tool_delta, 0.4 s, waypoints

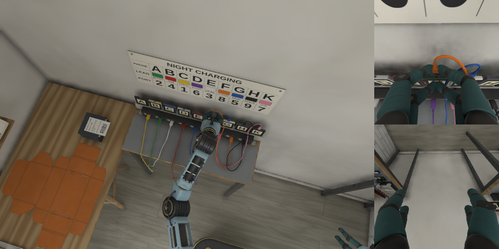R 652 1171 -60, 16 82 55, -96 0 28, 112, tips 19 -66 131, 19 66 131, -19 66 131, -19 -66 131. L 117 1217 465, 20 62 76, 96 2 -27, 5, tips 19 8 130, 19 -13 131, -19 -5 130, -19 5 130. Base. Camera 2227, 0 94 33, 100 0 0

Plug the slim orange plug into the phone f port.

R500500500t500500500i500500500m500500500r500500500 L489503504506497502495t500478487i500535477m500531477r500469477 B500500500
